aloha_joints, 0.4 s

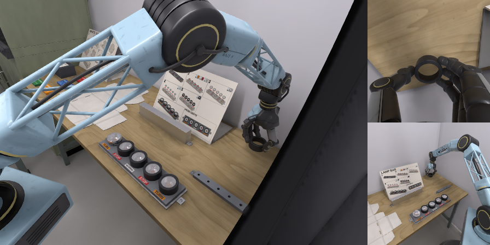R joints 57 56 24 70 -24 53 -73, 686 -594 930, 9 -5 -100, 73 69 3, 63, tips 0 -44 175, 30 29 178, 0 42 178, -30 30 178. Torso joints 528. Camera -55 -470 1487, 79 22 -58, 30 -95 4
[0.996, 0.982, 0.424, 1.221, -0.414, 0.922, -1.280, 0.41, 0.000, -0.044, 0.175, 0.030, 0.029, 0.178, 0.000, 0.042, 0.178, -0.030, 0.030, 0.178, 0.528]

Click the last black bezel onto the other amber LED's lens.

[0.954, 0.791, 0.362, 1.565, -0.368, 0.760, -1.001, 0.32, 0.000, -0.021, 0.170, 0.030, 0.014, 0.174, 0.000, 0.029, 0.176, -0.030, 0.017, 0.174, 0.528]
